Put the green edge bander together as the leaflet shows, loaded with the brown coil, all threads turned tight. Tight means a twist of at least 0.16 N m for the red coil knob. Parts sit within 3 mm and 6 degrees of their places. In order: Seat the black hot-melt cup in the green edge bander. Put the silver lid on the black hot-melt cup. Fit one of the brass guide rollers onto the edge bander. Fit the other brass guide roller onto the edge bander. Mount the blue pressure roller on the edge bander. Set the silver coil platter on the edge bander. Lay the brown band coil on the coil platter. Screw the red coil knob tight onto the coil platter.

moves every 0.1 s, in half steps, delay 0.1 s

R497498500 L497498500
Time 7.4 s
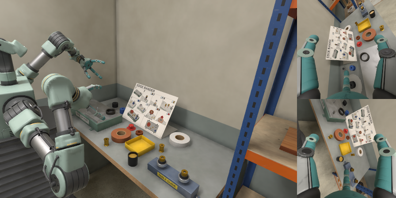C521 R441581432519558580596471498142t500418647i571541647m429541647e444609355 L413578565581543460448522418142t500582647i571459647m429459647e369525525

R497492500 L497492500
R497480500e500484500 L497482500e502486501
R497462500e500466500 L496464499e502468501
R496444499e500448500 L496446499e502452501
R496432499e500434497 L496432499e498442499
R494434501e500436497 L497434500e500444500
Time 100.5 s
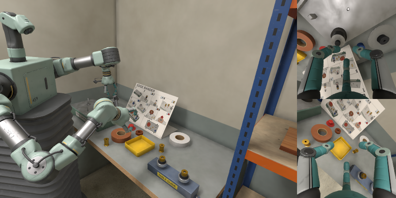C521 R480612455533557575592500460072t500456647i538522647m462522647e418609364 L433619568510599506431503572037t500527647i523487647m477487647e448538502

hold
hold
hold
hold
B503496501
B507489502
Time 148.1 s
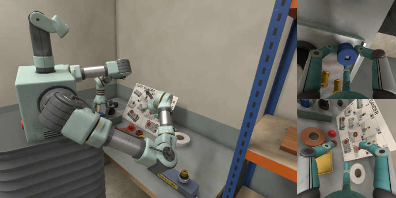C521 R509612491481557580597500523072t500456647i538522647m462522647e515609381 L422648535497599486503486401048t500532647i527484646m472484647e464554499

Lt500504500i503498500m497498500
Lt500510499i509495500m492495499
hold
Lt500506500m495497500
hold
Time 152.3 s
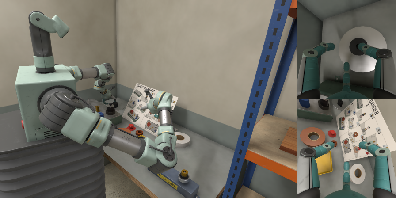C521 R509612491481557580597500523072t500456647i538522647m462522647e515609381 L423655626525574562593500463068t500542647i537479646m464479647e433569539

hold
L500494496
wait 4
Lt500519499i493504501m507504501
Lt500516500i495503502m505503502
Lt500513500i494503502m505503502
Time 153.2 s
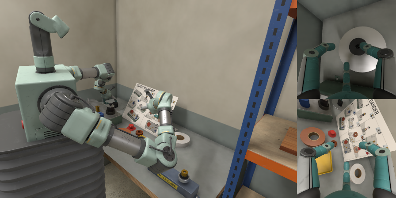C521 R509612491481557580597500523072t500456647i538522647m462522647e515609381 L423655626525574562593500463071t500556647i533481647m467481648e433569539

Lt500506501i494503502m506503502
Lt500505501i493504501m507504501
Lt500505501i492504500m508505500
Lt500506501i491505500m509505499
Lt500506500i491505499m510505498
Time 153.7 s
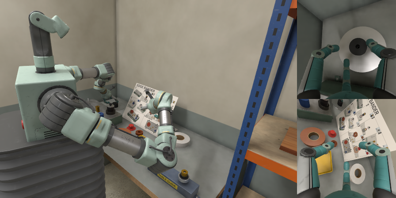C521 R509612491481557580597500523072t500456647i538522647m462522647e515609381 L423655626525574562593500463063t500565648i523486649m477487649e433569539

Lt500506500i491505498m510505498
Lt500507500i491505498m509505498
Lt500506499
Lt500507499
Lt500507499
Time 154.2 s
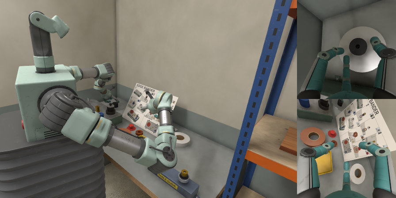C521 R509612491481557580597500523072t500456647i538522647m462522647e515609381 L423655626525574562593500463053t500575648i512493647m488493647e433569539

hold
L499500497t500503499
L501506498
L502516501e499530497
L503526504e501548494
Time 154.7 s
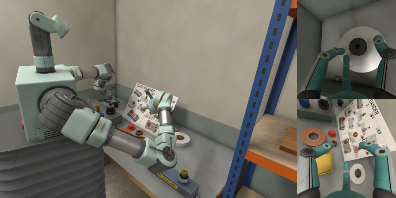C521 R509612491481557580597500523072t500456647i538522647m462522647e515609381 L423656627525574562593500463056t500581646i512493647m488493647e433570539

L503534504e495550497
L506536506499502502500e492548498
L507530504
L508524502
L507514499e499528493
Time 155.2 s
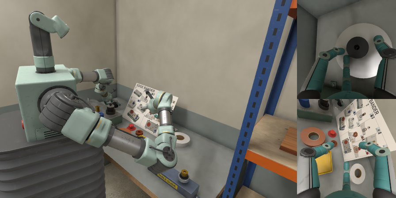C521 R509612491481557580597500523072t500456647i538522647m462522647e515609381 L424664628525575562592500462056t500581646i512493647m488493647e432579538

L505504498
hold
hold
hold
hold
Lt500483502
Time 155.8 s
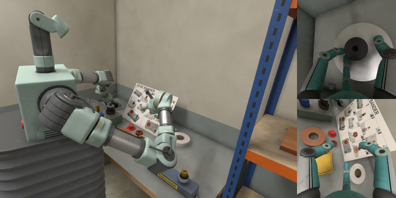C521 R509612491481557580597500523072t500456647i538522647m462522647e515608381 L425665628525575562592500462056t500581646i512493647m488493647e432581538

Lt500481503
Lt500482502
Lt500484499
Lt500488498
Lt500487496
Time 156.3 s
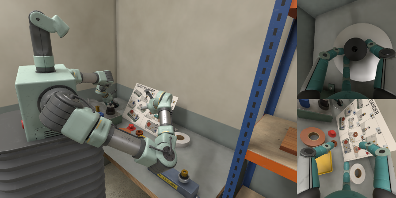C521 R509612491481557580597500523072t500456647i538522647m462522647e515608381 L425665628525575562592500462041t500557648i512492647m489492647e432581538

Lt500485495i500502499
Lt500483495i500504498m499504499
Lt500480496i499506498m499508499
L500496496501500498500t500479497i498510497m498512498
Lt500478499i497513496m498516497
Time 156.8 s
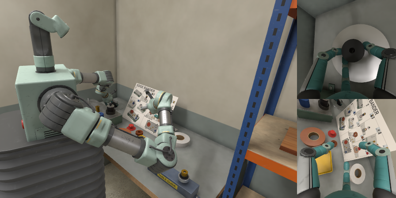C521 R509612491481557580597500523072t500456647i538522647m462522647e515608381 L425665628525575562592501462040t500552644i513490647m489489647e432581538

Lt500478501i496516495m498519496
hold
L499496497
L499490497
L499480497
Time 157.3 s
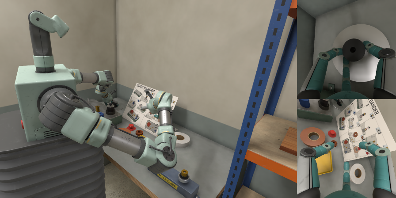C521 R509612491481557580597500523072t500456647i538522647m462522647e515608381 L425664628526574562592500462040t500553648i511492647m487491647e432581538

L499460497
L499438497
L491418491
L478402481
L458394468
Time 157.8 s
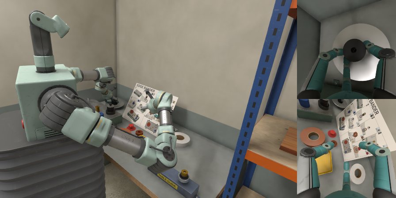C521 R509612491481557580597500523072t500456647i538522647m462522647e515608380 L424653628525574562592500462039t500554648i510492646m486492648e435571537

L438396455
L423402444
L413410438
L409414436
L406416435
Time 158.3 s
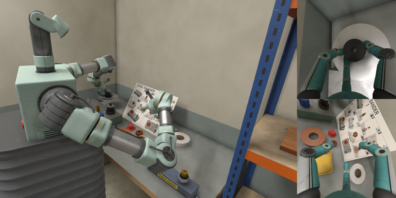C521 R509612491481557580597500523072t500456647i538522647m462522647e515608381 L409634617525574562592500462039t500554648i510492646m486492648e435553537

L403426431
L398442428500498500500
L396468427
L397490430
L408510438
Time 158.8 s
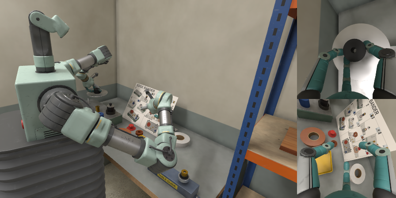C521 R509612491481557580597500523072t500456647i538522647m462522647e515608381 L389624604525574562593501463039t500554648i510492646m486492648e426541540

L426522448
L446528461
L464526471
L477516480
L486506488
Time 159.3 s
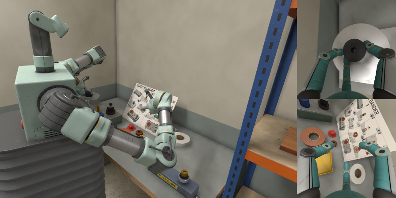C521 R509612491481557580597500523072t500456647i538522647m462522647e515608381 L378630596525574562593501463039t500554648i510492646m486492648e417544546

L495500493
hold
hold
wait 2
L497496501495500502500
L498498504492500502500
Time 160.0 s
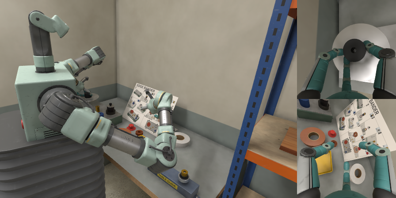C521 R509612491481557580597500523072t500456647i538522647m462522647e515608381 L377631596524574562593501463039t500554648i510492646m486492648e417545546

L497502505
L499504502
L498508499
L499508497
L497510496
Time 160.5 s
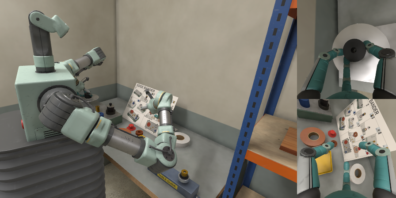C521 R509612491481557580597500523072t500456647i538522647m462522647e515608381 L377633597524577559593500463039t500554648i510492646m486492648e417546546

L498510495
L498510495
L500510496
L499508497
L499508497
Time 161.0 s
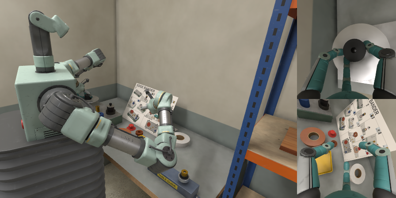C521 R509612491481557580597500523072t500456647i538522647m462522647e515608381 L377636597524577559593500463039t500554648i510492646m486492648e417549547

L499508497
L499510497
L499510497
L499510497
L499510497
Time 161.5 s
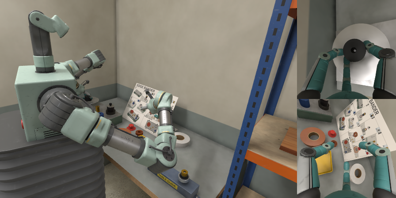C521 R509612491481557580597500523072t500456647i538522647m462522647e515608381 L377639597524577559593500463039t500554648i510492646m485492648e416551547

L499510497
L499510497
L499510497
L499510497
L499510497
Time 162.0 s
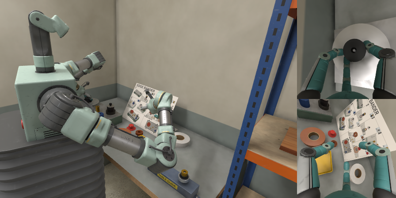C521 R509612491481557580597500523072t500456647i538522647m462522647e515608381 L377642597524577559593500463039t500554648i510492646m485492648e416553548

L499510497
L499510497
L499510497
L499508497
L499506497
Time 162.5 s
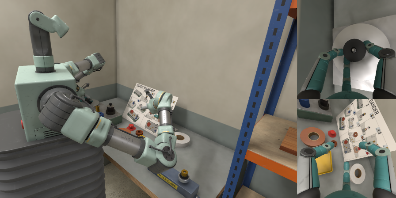C521 R509612491481557580597500523072t500456647i538522647m462522647e515608381 L377645597524577559593500463039t500554648i510492646m485492648e415556548

hold
hold
hold
Lt500509499i509495500m502500498
Lt500514500i509495499
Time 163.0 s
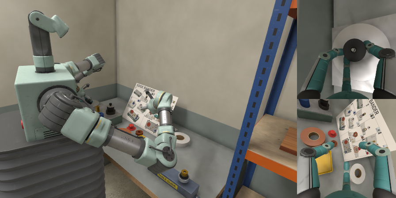C521 R509612491481557580597500523072t500456647i538522647m462522647e515608381 L377645597524577560593500463040t500556648i511492646m486493647e415556548

Lt500516499i509495499m503500498
Lt500512499i509494499m502499498
Lt500509500i504497501m501500500
Lt500507500i501499501m499501501
Lt500507499i498501501m498502502
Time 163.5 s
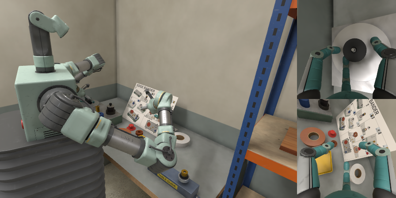C521 R509612491481557580597500523072t500456647i538522647m462522647e515608381 L377646597524577559593500463062t500576647i522486646m488491646e415556548

Lt500508498m497503502
Lt500508498m497503502
Lt500505499m498504501
hold
Lm502503498
Lm504502496
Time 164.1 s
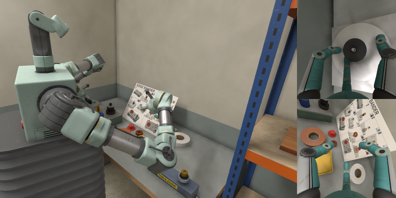C521 R509612491481557580597500523072t500456647i538522647m462522647e515608381 L377646597524577559593500463067t500585645i520487646m485493647e415556548

Lm504500495
L496494498t500479503i527486500m462476497
L491486500t500478501i535482500m447468495
L487472502t500491500i538480500m446469495
L487458499t500511498i531483499m443470490
L489440499t500516499i521488499m445473485
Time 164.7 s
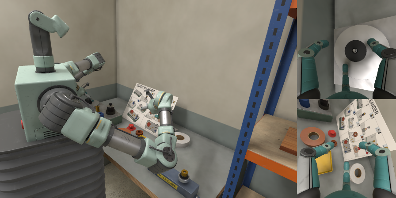C521 R510612490481557580597500523072t500456647i538522647m462522647e515608381 L376641597524577560593501462117t500571647i560466648m451467646e415553548

L492420498m451477481
L496404498501500498500t500505500m476491489
L501390498t500501500m510507508
L504392493504500497500m521512515
L505404491505500498500m519510512
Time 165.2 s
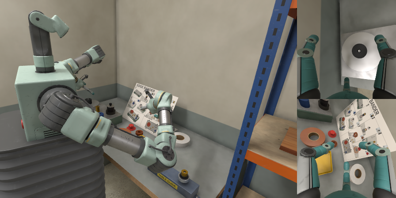C521 R509612491481557580597500523072t500456647i538522647m462522647e515608381 L376623597524577560593500462142t500582646i571459646m418453640e417539545

L504426493506500497500m511505506
L502446496
L501466498
L501480498m501501501
hold
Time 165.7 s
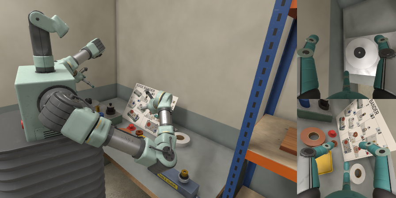C521 R509612491481557580597500523072t500456647i538522647m462522647e515608381 L376612597525575562593500462142t500582646i571459646m428459646e418532542

L500494496
hold
hold
B499500499
B493496490
B483491473
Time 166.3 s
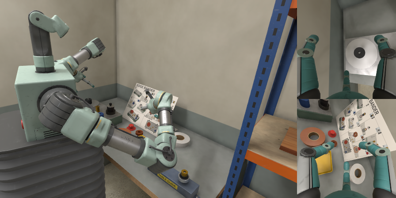C521 R509612491481557580597500523072t500456647i538522647m462522647e515608379 L377612597525575562593500462142t500582646i571459646m429459647e418531541

B471485454
B462481441
B457479436
B459480438
B466483448
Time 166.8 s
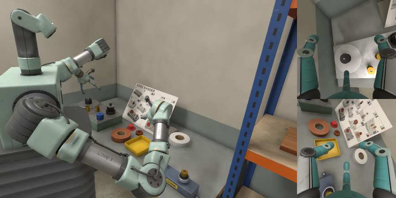C521 R511611453495557582600500506072t500456647i538522647m462522647e494608340 L399611581536574557584500446142t500582646i571459646m429459647e431531518

B478489465
hold
hold
hold
L500498500
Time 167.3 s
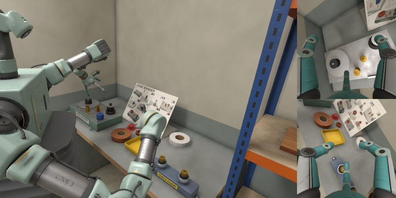C521 R510612439502557582600500497072t500456647i538522647m462522647e487608331 L409612575540575553580500440142t500582646i571459646m429459647e435532510

hold
hold
hold
hold
hold
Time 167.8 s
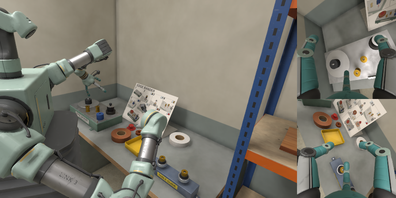C521 R509611437502557582600500497072t500456647i538522647m462522647e487608330 L408611574540574553580500440142t500582646i571459646m429459647e434531511

hold
hold
hold
hold
L505498489498502501500
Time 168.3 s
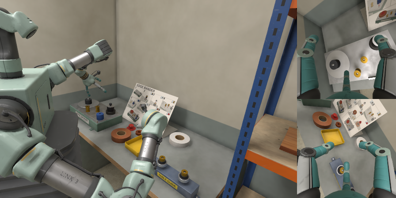C521 R510612438502557582600500497072t500456647i538522647m462522647e487608330 L409612575540575553580500440142t500582646i571459646m429459647e434531511

L513504479495506503500
L527508463492512506500
L537512449489516510500
L551516434486522513500
L561520420484526517500
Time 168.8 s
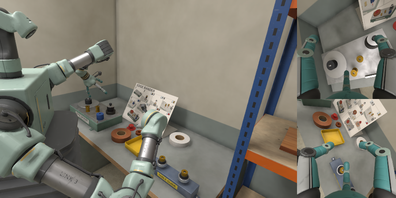C521 R510612438502557582600500497072t500456647i538522647m462522647e487608330 L413614569541578547576500435142t500582646i571459646m429459647e439532506

L570524408481530520500
L576526401480532522500
L579528398480532524500
L579530398480532524500
L579530396481534526500
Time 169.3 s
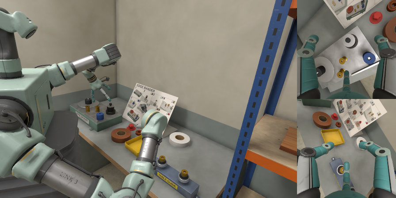C521 R510612438502557582600500497072t500456647i538522647m462522647e487608330 L428620550536589528560501420142t500582646i571459646m429459647e454536489

L579530398483534527500
L579532398485534527500
L578538400487532528500
L575552405488530526500
L569566410490528524500
